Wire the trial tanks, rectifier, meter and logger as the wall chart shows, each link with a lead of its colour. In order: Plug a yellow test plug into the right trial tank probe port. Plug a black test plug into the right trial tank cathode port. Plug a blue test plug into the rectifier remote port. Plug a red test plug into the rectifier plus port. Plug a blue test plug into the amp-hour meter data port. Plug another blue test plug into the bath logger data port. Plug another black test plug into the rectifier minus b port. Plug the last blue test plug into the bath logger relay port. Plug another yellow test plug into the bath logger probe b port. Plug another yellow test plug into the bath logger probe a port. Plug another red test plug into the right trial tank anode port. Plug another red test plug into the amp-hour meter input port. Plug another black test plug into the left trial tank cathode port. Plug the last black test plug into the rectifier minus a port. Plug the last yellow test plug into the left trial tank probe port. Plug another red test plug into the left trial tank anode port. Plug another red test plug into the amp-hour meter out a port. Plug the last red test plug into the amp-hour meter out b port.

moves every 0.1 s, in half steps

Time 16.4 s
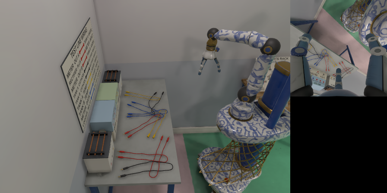C539 R606695562501600500519500402142t500418647i571541647m429541647e668632510

hold
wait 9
R500502500
R500508500e500510500
R500518500e500520500
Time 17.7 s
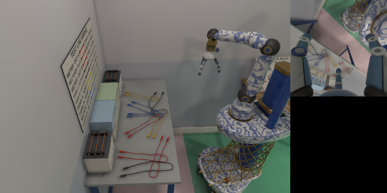C539 R606697562501600500519500402142t500418647i571541647m429541647e668633510

R500528500e500530500
R500536500e500536500
R500542500e500540500
R500548500e500540500
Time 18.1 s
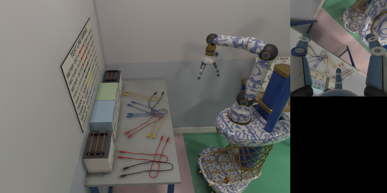C539 R606705562500600500519500402142t500418647i571541647m429541647e668640510

R500548500e500540500
R500544500e500540500
R500540500e500540500
R500536500e500540500
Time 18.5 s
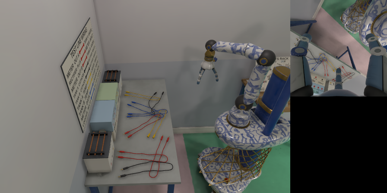C539 R606715562501600500519500402142t500418647i571541647m429541647e668649510

R500538500e500540500
R500540500e500540500
R500540500e500540500
R500540500e500540500
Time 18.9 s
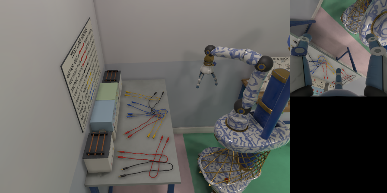C539 R606723562501600500519500402142t500418647i571541647m429541647e668658510

R500538500e500540500
R500540500e500540500
R500538500e500540500
R500540500e500540500
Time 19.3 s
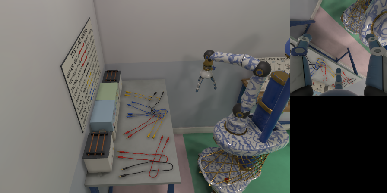C539 R606732562501600500519500402142t500418647i571541647m429541647e668667510

R500538500e500540500
R500538500e500540500
R500538500e500540500
R500538500e500540500
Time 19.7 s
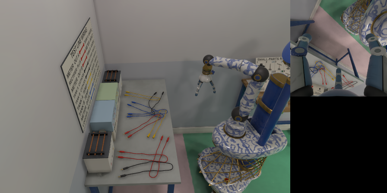C539 R606741562501600500519500402142t500418647i571541647m429541647e668676510

R500540500e500540500
R500540500e500540500
R500540500e500540500
R500538500e500540500
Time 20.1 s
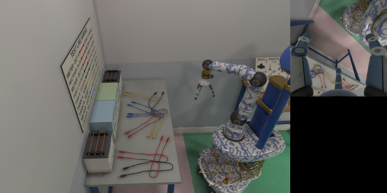C539 R606751562501600500519500402142t500418647i571541647m429541647e668685510

R500538500e500540500
R500534500e500540500
R500528500e500540500
R500518500e500528500
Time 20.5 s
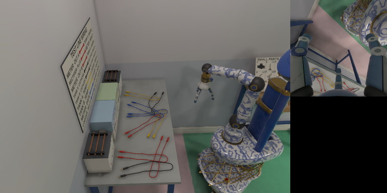C539 R606758562501600500519500402142t500418647i571541647m429541647e668694510

R500508500
hold
hold
hold
hold
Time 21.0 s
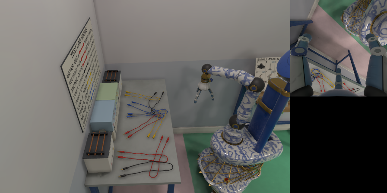C539 R606758562501600500519500402142t500418647i571541647m429541647e668695510

B503499499
B509497497
B516494494
B524490490
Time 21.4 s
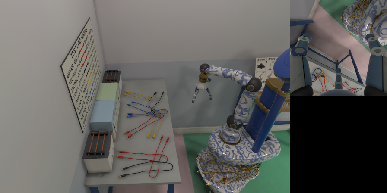C539 R601758564500600500517500401142t500418647i571541647m429541647e664695511

B531487487
B536485486
B541484484
B546482482
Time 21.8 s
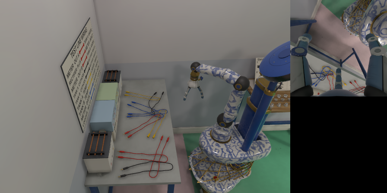C539 R586758571500600500512500401142t500418647i571541647m429541647e647695515

B549480481
B549480480
B549480480
B548480481
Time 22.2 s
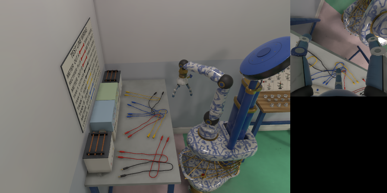C539 R566758581500600500506500400142t500418647i571541647m429541647e624695522

B546482482
B542484484
B537485486
B531487488
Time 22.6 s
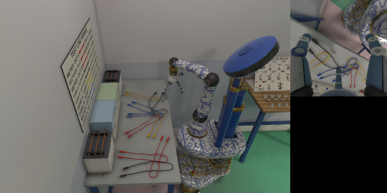C539 R551758591501600500502500400142t500418647i571541647m429541647e605695528

R500500500 B524490490
B517494493
B509497497
hold
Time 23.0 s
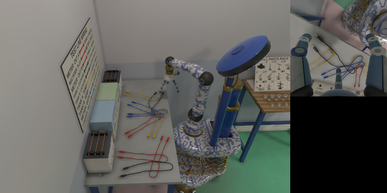C539 R545759594501600500500500400142t500418647i571541647m429541647e597695531

hold
hold
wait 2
E505505
E516516
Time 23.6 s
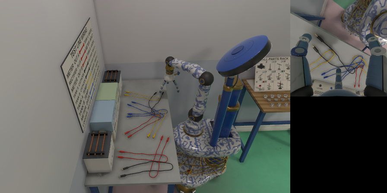C539 R545758594500600500500500400142t500418647i571541647m429541647e597695531

E524525
E522523
hold
hold
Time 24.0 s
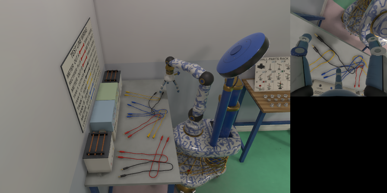C539 R545758594500600500500500400142t500418647i571541647m429541647e597695531

hold
hold
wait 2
R490502501501510502500t500502500i499499500m501499500
R478504505504524505500t500507500i494497500m506497500
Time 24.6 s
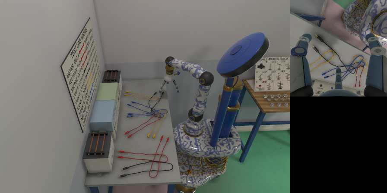C539 R544759594500600500497500400142t500419647i570541647m430541647e596695532

R463506508504542507500t500512500i490494500m510494500
R449510510504556507500t500511500i490495500m510495500
R441512513503560503500t500508499i491495499m509495499
R441510513503562501500t500506500i491495500m509495500
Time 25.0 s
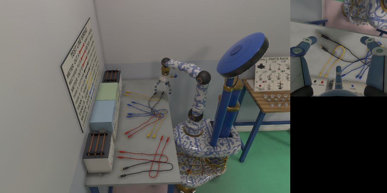C539 R535760596497600504464503407122t500431647i560535647m440535647e591695535

R439510513501564502500t500505500i491494500m509494500
R440510515498564501500t500506500i490494500m510494500
R440510515496564499500t500507500i490494500m510494500
R438512516494564502500t500508500i490494500m510494500
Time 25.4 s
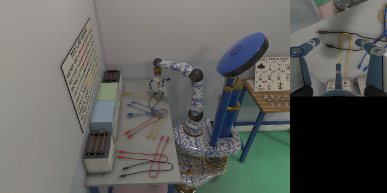C539 R520763599500600504421503439096t500440647i547527647m453527647e581696543

R440512515492564502500t500508500i490494498m510494498
R440510517492564502500t500508500i490494494m510494494
R440510517490564503500t500508500i490494490m510494490
R441510519489562506500t500508500i489494488m511494488
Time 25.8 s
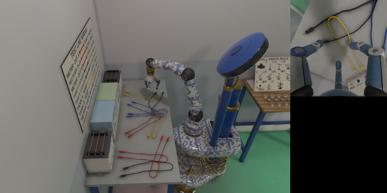C539 R508765602500600498402500479072t500448647i535520643m465520643e569700552

R441510519490562507500t500511495i490495492m510494492
R443510518490562509500t500512491i491495496m509495496
R443510518490562514500t500511488i492495499m508495499
R445508520490562516500t500512490i495497499m505497499
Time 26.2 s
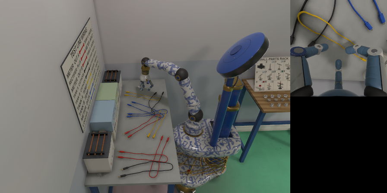C539 R493767607491599491406494533042t500464638i522513633m478513633e560704559

R445508520490562516500t500509494i495497499m505497499
R445508520493562519500t500507498
R448508521494562521500t500505500
R449506518495560525500t500505500
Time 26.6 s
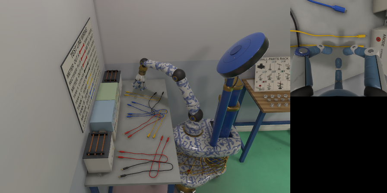C539 R481769611475597493433487573028t500474633i518510632m482510632e556706561

R449508518500560527500t500506500
R450508516503558528500t500503499i497498499m503498499
R457512516504550526500t500501500i500500501m500500501
R461518515505538523500t500502499i497499499m503499499
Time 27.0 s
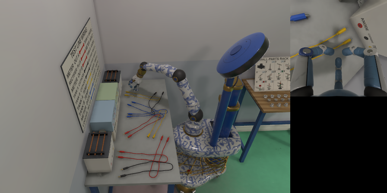C539 R469772615457590508473478594022t500479632i516509632m484509632e556705557

R470520512505526517500t500501501i501501501m499501501
R482518508503514510500
R492510502502506506500
hold
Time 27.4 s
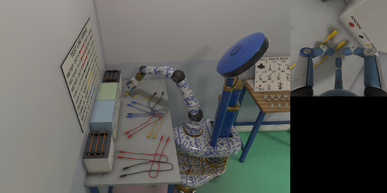C539 R464775617451586516487475596023t500480633i517510633m484510633e555705556

hold
hold
hold
R494506500500498500500
R488512502
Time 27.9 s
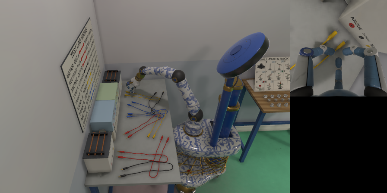C539 R463776617451586516487475596023t500480633i517510633m483510633e555705556

R482518504502496499500
R482520504
R489522506500498500500
R496518508
